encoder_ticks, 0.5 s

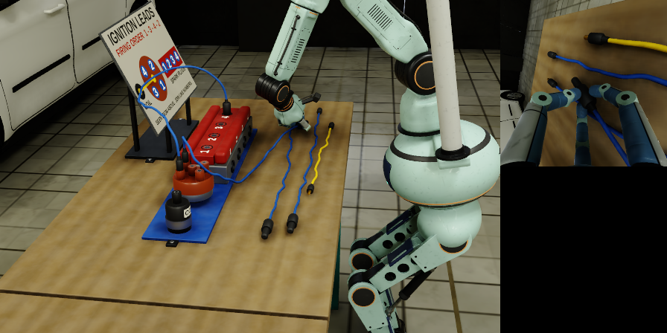R joints -17 26 120 -44 66 -19, 309 -51 27, -24 -71 -67, 21 63 -74, 18, tips 0 -13 144, 17 8 146, -18 7 146. Torso joints 210. Base. Camera 130 1872 770, 16 -89 -42, -99 -16 -3
1850,2344,3419,1542,2799,1832,18,0,-13,144,17,8,146,-18,7,146,210,0,0,2048

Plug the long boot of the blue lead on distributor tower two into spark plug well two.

1898,2189,3437,1524,2822,1672,1,0,-2,139,-4,-3,134,4,-2,135,211,0,0,2048
